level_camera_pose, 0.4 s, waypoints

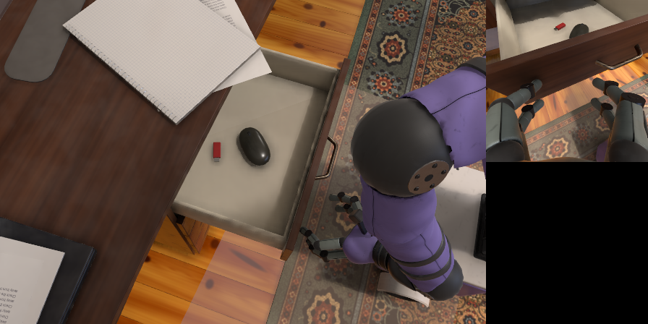R 166 824 205, -55 65 52, 68 0 73, 78, tips 18 -46 147, 18 47 146, -18 48 147, -18 -48 146. Camera 1347, 0 93 38, 100 0 0
R542706301445565552568500573078t500500500i500500500m500500500r500500500

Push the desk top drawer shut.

R525706307444564553569500573081t501498500
